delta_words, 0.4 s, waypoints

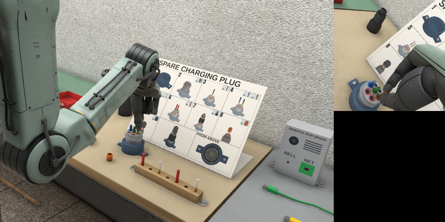R -38 400 905, 0 100 0, 18 0 98, 0, tips 19 45 148, 22 67 150, 8 54 76, -13 52 68. Camera 504, 4 36 93, 99 -12 0

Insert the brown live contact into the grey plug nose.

R down 10 tipnear 1t501509497i501491497m500499501r500499501
